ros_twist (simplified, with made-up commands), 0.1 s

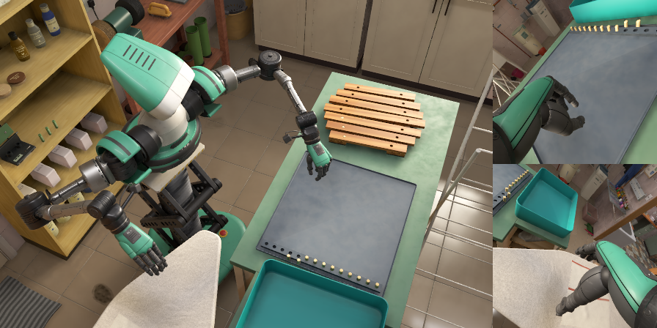R 346 -398 271, 0 0 -100, 100 0 0, 96, tips 15 -12 123, 21 106 124, 4 106 125, -12 107 122, -28 104 102. L 517 260 84, -4 -11 -99, -95 31 0, 9, tips 15 -30 125, 15 -64 125, 6 -43 74, -10 -40 66, -22 -39 59. Base. Camera 1015 -687 1449, -42 48 -77, 79 60 -6

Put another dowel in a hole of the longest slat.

right_twist: {linear: {x: 0.000, y: 0.000, z: 0.000}, angular: {x: 0.00, y: 0.00, z: 0.00}}
right_gripper: {position: 0.096}
right_thumb: {thumb_x: 0.000, thumb_y: 0.000, thumb_z: 0.000}
right_index: {index_x: 0.000, index_y: 0.000, index_z: 0.000}
right_middle: {middle_x: 0.000, middle_y: 0.000, middle_z: 0.000}
right_ring: {ring_x: 0.000, ring_y: 0.000, ring_z: 0.000}
right_little: {little_x: 0.000, little_y: 0.000, little_z: 0.000}
left_twist: {linear: {x: 0.060, y: -0.230, z: 0.000}, angular: {x: -0.07, y: 0.02, z: -0.03}}
left_gripper: {position: 0.009}
left_thumb: {thumb_x: 0.000, thumb_y: 0.000, thumb_z: 0.000}
left_index: {index_x: 0.000, index_y: 0.000, index_z: 0.000}
left_middle: {middle_x: 0.000, middle_y: 0.000, middle_z: 0.000}
left_ring: {ring_x: 0.000, ring_y: 0.000, ring_z: 0.000}
left_little: {little_x: 0.000, little_y: 0.000, little_z: 0.000}
cmd_vel: {linear: {x: 0.000, y: 0.000}, angular: {z: 0.00}}
